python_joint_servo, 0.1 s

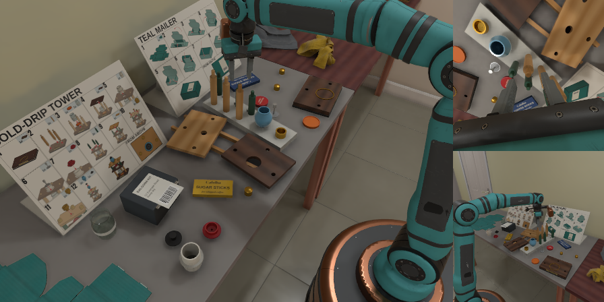R joints 3 8 91 0 81 37, 737 -36 196, 0 0 -100, 64 77 0, 44. Camera 209 736 821, 42 -55 -72, -80 -60 0
arm.servo_j([0.054, 0.136, 1.589, 0.002, 1.413, 0.640])
arm.gripper.move(0.044)

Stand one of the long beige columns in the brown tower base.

arm.servo_j([0.054, 0.137, 1.601, 0.002, 1.401, 0.640])
